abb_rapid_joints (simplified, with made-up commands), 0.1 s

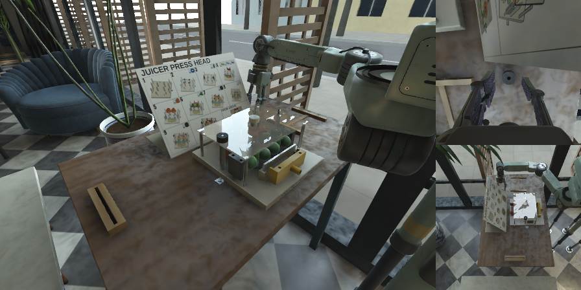R joints 69 95 -87 73 -79 94 100, 750 -301 51, 1 13 -99, 100 -10 0, 53. Torso joints 611. Base. Camera 171 417 422, 64 -55 -54, -66 -75 -1
MoveAbsJ [69.1,95.0,-86.7,72.5,-78.6,93.5,99.8], v10, fine, tool0;
g_MoveTo 53.1;
Set_torso [611.2];
Set_base [0.0,0.0,0.0];

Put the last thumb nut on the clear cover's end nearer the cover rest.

MoveAbsJ [69.4,94.8,-86.5,72.9,-78.5,93.2,99.8], v20, fine, tool0;
g_MoveTo 45.0;
Set_base [-0.1,-0.1,0.0];
